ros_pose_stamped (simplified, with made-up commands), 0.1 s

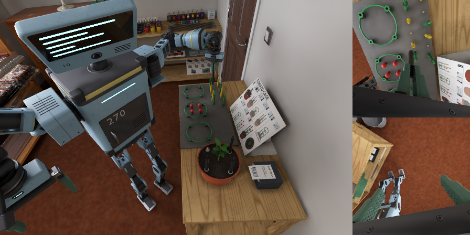R 381 -376 545, 1 0 -100, 0 -100 0, 110. L 106 681 286, -1 1 -100, 94 35 0, 7. Base. Camera 730 -242 973, -53 45 -72, 71 70 -9
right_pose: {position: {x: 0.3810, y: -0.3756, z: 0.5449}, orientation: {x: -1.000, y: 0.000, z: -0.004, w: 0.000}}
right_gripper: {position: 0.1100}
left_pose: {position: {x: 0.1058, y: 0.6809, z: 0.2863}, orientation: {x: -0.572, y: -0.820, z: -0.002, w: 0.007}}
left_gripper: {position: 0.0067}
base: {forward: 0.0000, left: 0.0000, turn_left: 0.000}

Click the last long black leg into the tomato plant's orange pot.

right_pose: {position: {x: 0.3807, y: -0.3755, z: 0.5460}, orientation: {x: -1.000, y: 0.000, z: -0.005, w: 0.000}}
left_pose: {position: {x: 0.1369, y: 0.6376, z: 0.2943}, orientation: {x: -0.572, y: -0.820, z: 0.000, w: 0.005}}
left_gripper: {position: 0.0000}
